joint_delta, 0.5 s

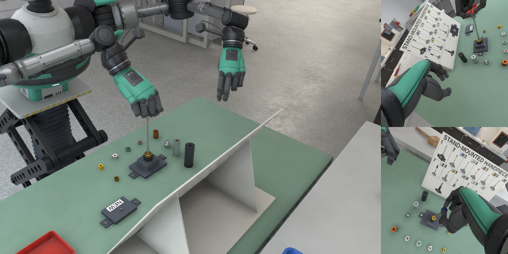R joints 102 33 -79 111 -116 82 -97, 501 14 180, -3 22 -98, 100 0 -3, 1, tips 17 35 106, 18 59 108, 6 43 74, -9 40 66, -22 39 60. L joints 118 63 -103 88 119 -63 -34, 565 263 175, 0 -1 -100, -58 81 -1, 27, tips 15 -26 124, 24 -68 126, 7 -67 125, -10 -40 66, -22 -39 60. Torso joints 221. Base. Camera 1066 -528 656, -51 66 -55, 76 64 6

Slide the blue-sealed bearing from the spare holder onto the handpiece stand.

R488502490501485488503501t500500500i501500500m500500500r500500500l500500500 L499497500496501500499501t500500500i500500500m500500500r500500500l500500500 B500500500
